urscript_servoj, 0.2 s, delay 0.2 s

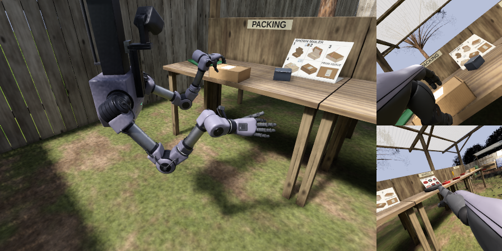R joints 33 3 112 26 -70 48, 656 -178 869, 46 76 -47, 89 -38 25, 5, tips 56 104 74, 26 102 126, 5 147 108, -20 142 100, -44 121 87. L joints 51 15 108 -28 -93 18, 574 471 988, 43 42 -80, -57 -55 -61, 68, tips 15 -5 124, 24 -88 126, 5 -88 126, -11 -40 66, -27 -38 59. Torso joints 148. Base. Camera 399 -1035 1332, -4 88 -48, 100 3 -3
servoj([0.5718, 0.0495, 1.9598, 0.4479, -1.2221, 0.8355]) # right
rq_move(241) # right
set_thumb([0.056, 0.104, 0.074]) # right
set_index([0.026, 0.102, 0.126]) # right
set_middle([0.005, 0.147, 0.108]) # right
set_ring([-0.020, 0.142, 0.100]) # right
set_little([-0.044, 0.121, 0.087]) # right
servoj([0.8883, 0.2657, 1.8894, -0.4809, -1.6257, 0.3174]) # left
rq_move(74) # left
set_thumb([0.015, -0.005, 0.124]) # left
set_index([0.024, -0.088, 0.126]) # left
set_middle([0.005, -0.088, 0.126]) # left
set_ring([-0.011, -0.040, 0.066]) # left
set_little([-0.027, -0.038, 0.059]) # left
set_torso([0.148])
set_base([0.000, 0.000, 0.0000])

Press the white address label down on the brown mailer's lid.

servoj([0.5715, 0.0482, 1.9602, 0.4476, -1.2225, 0.8355]) # right
set_thumb([0.055, 0.104, 0.074]) # right
set_index([0.025, 0.102, 0.126]) # right
set_middle([0.005, 0.146, 0.108]) # right
set_ring([-0.020, 0.143, 0.099]) # right
set_little([-0.044, 0.121, 0.086]) # right
servoj([0.9604, 0.1594, 1.9503, -0.5167, -1.7354, 0.1981]) # left
rq_move(75) # left
set_thumb([0.015, -0.006, 0.124]) # left
